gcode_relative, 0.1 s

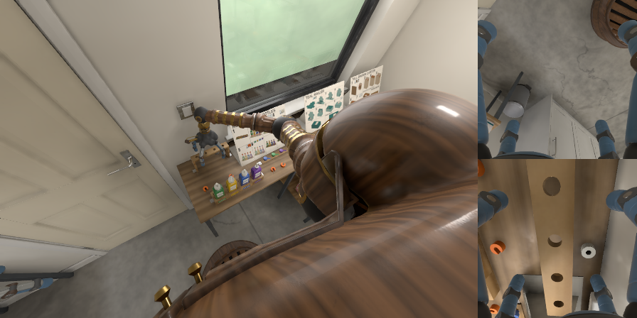R 705 -236 919, -8 6 -99, 61 -79 -10, 169, tips 0 -95 179, 94 0 179, 0 94 179, -94 0 179. L 366 516 1193, 0 0 -100, 0 -100 0, 195, tips 0 110 179, 110 0 179, 0 -110 179, -110 0 179. Base. Head -35 55. Camera 95 -39 1736, 47 -33 -82, -57 -82 0

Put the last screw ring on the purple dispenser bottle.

T1 G91 G1 X-0.1 Y-0.8 Z-13.7 A0.0 B0.0 C0.0 S169.8
